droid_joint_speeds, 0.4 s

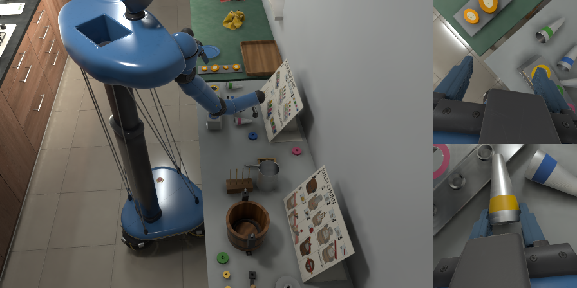R joints 4 24 53 41 -90 -109, 536 -101 40, -12 66 -74, 98 18 0, 44. L joints 0 10 115 0 -100 0, 555 216 227, 42 0 -91, 0 -100 0, 94. Torso joints 744. Base. Camera -688 -1220 1587, 46 48 -75, 72 -69 0

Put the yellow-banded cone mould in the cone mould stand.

[-0.01, -0.09, 0.55, 0.02, -0.33, 0.77, 0.67, 0.00, 0.00, 0.00, 0.00, 0.00, 0.00, 0.00, 0.000, 0.000, 0.000, 0.000]
